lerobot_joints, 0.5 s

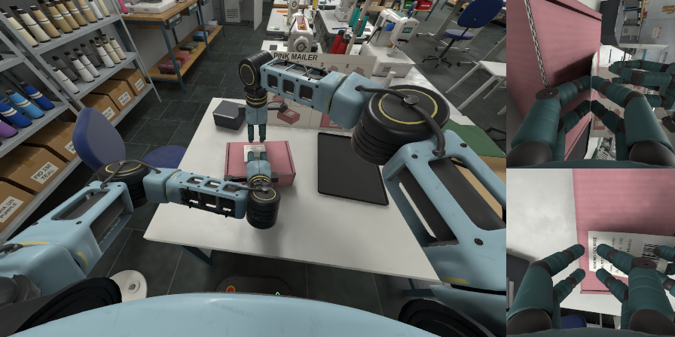R joints 99 -3 -103 48 104 -84 -136, 570 19 929, 4 0 -100, -99 -10 -4, 13, tips 18 -15 131, 19 15 131, -19 15 131, -19 -15 131. L joints 64 18 -93 120 -2 -107 -85, 473 13 915, 90 9 -43, 42 4 91, 0, tips 19 5 129, 19 -4 130, -19 -5 130, -19 5 131. Torso joints 639. Base. Head 3 53. Camera 128 5 1331, 60 3 -80, 6 -100 0
{"right_j1.pos": 99.1, "right_j2.pos": -3.0, "right_j3.pos": -103.2, "right_j4.pos": 48.1, "right_j5.pos": 103.9, "right_j6.pos": -84.5, "right_j7.pos": -136.2, "right_grip.pos": 12, "right_thumb_x.pos": 18.4, "right_thumb_y.pos": -14.7, "right_thumb_z.pos": 131.2, "right_index_x.pos": 18.6, "right_index_y.pos": 14.9, "right_index_z.pos": 130.9, "right_middle_x.pos": -18.6, "right_middle_y.pos": 14.7, "right_middle_z.pos": 131.2, "right_ring_x.pos": -18.6, "right_ring_y.pos": -15.0, "right_ring_z.pos": 131.2, "left_j1.pos": 63.9, "left_j2.pos": 18.3, "left_j3.pos": -93.3, "left_j4.pos": 120.4, "left_j5.pos": -1.8, "left_j6.pos": -107.5, "left_j7.pos": -84.7, "left_grip.pos": 0, "left_thumb_x.pos": 18.8, "left_thumb_y.pos": 5.4, "left_thumb_z.pos": 129.2, "left_index_x.pos": 18.6, "left_index_y.pos": -4.2, "left_index_z.pos": 130.2, "left_middle_x.pos": -18.6, "left_middle_y.pos": -4.7, "left_middle_z.pos": 130.5, "left_ring_x.pos": -18.6, "left_ring_y.pos": 4.9, "left_ring_z.pos": 130.6, "t1.pos": 639.4, "forward.pos": 0.0, "left.pos": 0.0, "turn_left.pos": 0.0, "pan.pos": 3.2, "tilt.pos": 52.9}

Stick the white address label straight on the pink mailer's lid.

{"right_j1.pos": 94.2, "right_j2.pos": -3.2, "right_j3.pos": -104.3, "right_j4.pos": 48.4, "right_j5.pos": 100.9, "right_j6.pos": -79.9, "right_j7.pos": -135.3, "right_grip.pos": 12, "right_thumb_x.pos": 18.4, "right_thumb_y.pos": -14.6, "right_thumb_z.pos": 131.5, "right_index_x.pos": 18.6, "right_index_y.pos": 15.3, "right_index_z.pos": 131.2, "right_middle_x.pos": -18.6, "right_middle_y.pos": 15.0, "right_middle_z.pos": 131.3, "right_ring_x.pos": -18.6, "right_ring_y.pos": -15.1, "right_ring_z.pos": 131.4, "left_j1.pos": 63.4, "left_j2.pos": 18.4, "left_j3.pos": -94.0, "left_j4.pos": 120.2, "left_j5.pos": -2.3, "left_j6.pos": -107.2, "left_j7.pos": -84.2, "left_grip.pos": 0, "left_thumb_x.pos": 18.8, "left_thumb_y.pos": -17.6, "left_thumb_z.pos": 115.2, "left_index_x.pos": 18.6, "left_index_y.pos": 33.8, "left_index_z.pos": 97.0, "left_middle_x.pos": -18.6, "left_middle_y.pos": 33.8, "left_middle_z.pos": 96.0, "left_ring_x.pos": -18.6, "left_ring_y.pos": -34.0, "left_ring_z.pos": 96.4, "t1.pos": 639.4, "forward.pos": 0.1, "left.pos": 0.0, "turn_left.pos": 0.0, "pan.pos": 3.2, "tilt.pos": 52.8}
